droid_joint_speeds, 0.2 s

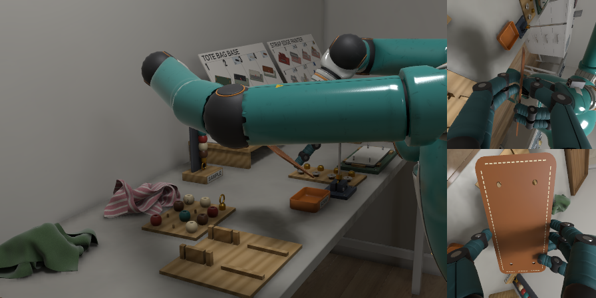R joints 95 43 -62 129 59 -81 60, 418 48 190, 46 41 -79, 53 59 61, 93, tips 0 -57 145, 12 53 147, -12 53 147. L joints 92 40 -55 61 -48 101 -88, 479 40 214, -57 -56 -61, -44 -42 80, 3, tips 0 11 145, 12 -10 146, -12 -10 146. Torso joints 455. Base. Camera -17 1016 484, 49 -83 -27, -87 -50 -3

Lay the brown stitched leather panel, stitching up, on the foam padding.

[0.00, 0.00, 0.00, 0.00, 0.00, 0.00, 0.00, 0.38, 0.000, 0.000, 0.000, 0.000, 0.000, 0.000, 0.000, 0.000, 0.000, 0.02, -0.01, 0.00, -0.05, 0.00, 0.03, -0.02, 0.85, 0.000, 0.034, 0.002, 0.000, -0.033, 0.002, 0.000, -0.031, 0.001, 0.000, 0.000, 0.000, 0.00]
